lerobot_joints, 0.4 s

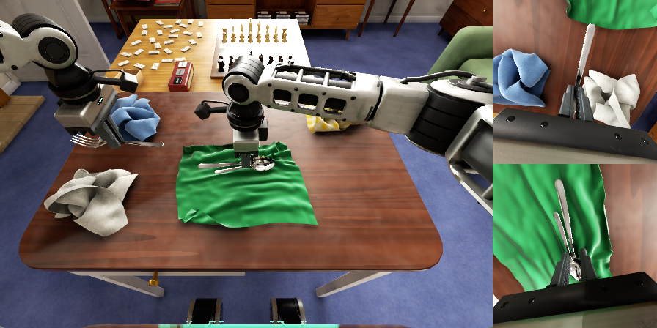R joints 72 12 -87 85 72 -88 -20, 436 2 833, 0 0 -100, 100 4 0, 18. L joints 104 56 -118 102 95 -73 -49, 441 287 891, -1 0 -100, -100 3 1, 6. Torso joints 396. Base. Head 0 54. Camera 113 0 1259, 58 0 -81, 0 -100 0
{"right_j1.pos": 71.7, "right_j2.pos": 12.2, "right_j3.pos": -86.6, "right_j4.pos": 84.6, "right_j5.pos": 72.4, "right_j6.pos": -88.0, "right_j7.pos": -20.0, "right_grip.pos": 17, "left_j1.pos": 104.2, "left_j2.pos": 56.3, "left_j3.pos": -118.3, "left_j4.pos": 101.7, "left_j5.pos": 95.0, "left_j6.pos": -72.6, "left_j7.pos": -49.3, "left_grip.pos": 6, "t1.pos": 396.3, "forward.pos": 0.0, "left.pos": 0.0, "turn_left.pos": 0.0, "pan.pos": 0.0, "tilt.pos": 54.3}

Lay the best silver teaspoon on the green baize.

{"right_j1.pos": 73.6, "right_j2.pos": 14.0, "right_j3.pos": -84.8, "right_j4.pos": 87.2, "right_j5.pos": 74.2, "right_j6.pos": -90.4, "right_j7.pos": -19.8, "right_grip.pos": 17, "left_j1.pos": 104.3, "left_j2.pos": 54.7, "left_j3.pos": -118.4, "left_j4.pos": 102.1, "left_j5.pos": 95.2, "left_j6.pos": -72.2, "left_j7.pos": -47.5, "left_grip.pos": 3, "t1.pos": 396.5, "forward.pos": -0.1, "left.pos": 0.0, "turn_left.pos": 0.0, "pan.pos": 0.0, "tilt.pos": 54.3}
